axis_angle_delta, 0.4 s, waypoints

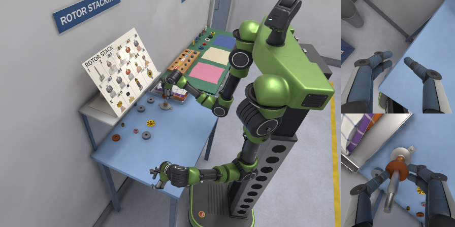R 487 -407 120, 10 -8 -99, -58 81 -12, 37, tips 0 -27 144, 12 28 146, -12 26 146. L 464 262 107, 47 0 -88, 23 -97 12, 24, tips 0 21 146, 12 -20 147, -12 -20 146. Base. Camera 351 830 1153, 6 -71 -70, -99 -10 2

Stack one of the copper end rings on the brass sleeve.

right position: 0.0 0.0 -0.5; rotation: -0.25 -0.96 -0.08 0.1; gripper: 2.2; thumb: 0.0 1.5 -0.4; index: 0.0 -1.1 -0.2; middle: 0.0 -1.0 -0.2
left position: 0.0 0.0 0.0; thumb: 0.0 0.0 0.0; index: 0.0 0.0 0.0; middle: 0.0 0.1 0.0
base: 0.0 0.0 0.0
